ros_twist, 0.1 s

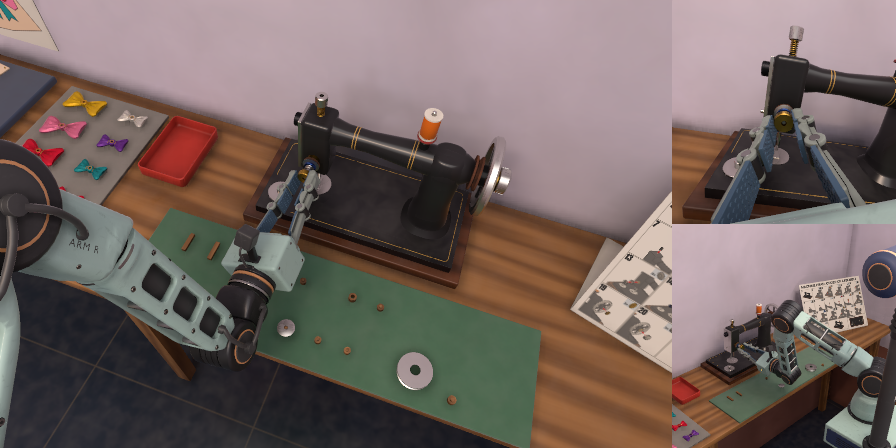R 684 -19 140, 100 -1 -1, -1 -91 41, 23. Base. Camera 244 -183 750, 53 12 -84, 31 -95 6

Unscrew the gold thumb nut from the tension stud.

twist: {linear: {x: 0.009, y: -0.004, z: 0.000}, angular: {x: -0.04, y: -0.04, z: -0.01}}
gripper: {position: 0.039}
cmd_vel: {linear: {x: 0.000, y: 0.000}, angular: {z: 0.00}}
